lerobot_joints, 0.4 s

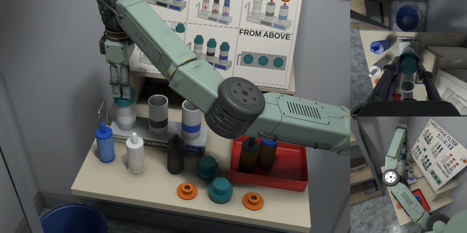R joints -38 107 77 62 80 109 139, 833 57 168, 0 0 -100, 23 -97 0, 38. Torso joints 557. Base. Camera 398 799 791, 28 -71 -65, -93 -38 1
{"j1.pos": -37.8, "j2.pos": 107.2, "j3.pos": 77.1, "j4.pos": 61.5, "j5.pos": 80.2, "j6.pos": 109.2, "j7.pos": 139.5, "grip.pos": 32, "t1.pos": 557.3, "forward.pos": 0.0, "left.pos": 0.0, "turn_left.pos": 0.0}

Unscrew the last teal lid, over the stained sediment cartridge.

{"j1.pos": -38.1, "j2.pos": 108.5, "j3.pos": 79.1, "j4.pos": 61.6, "j5.pos": 78.2, "j6.pos": 107.8, "j7.pos": 95.8, "grip.pos": 1, "t1.pos": 557.3, "forward.pos": -0.2, "left.pos": 0.0, "turn_left.pos": 0.0}
